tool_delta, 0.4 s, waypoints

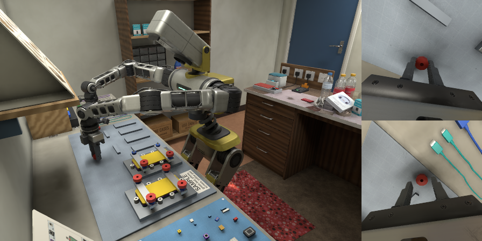R -487 527 1148, 0 100 0, 8 0 100, 46. L -387 541 843, -1 100 0, 74 0 -67, 29. Base. Camera 1425, -1 42 91, 100 3 0

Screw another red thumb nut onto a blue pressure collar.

R500500500 L541558457500500436492 B500500500
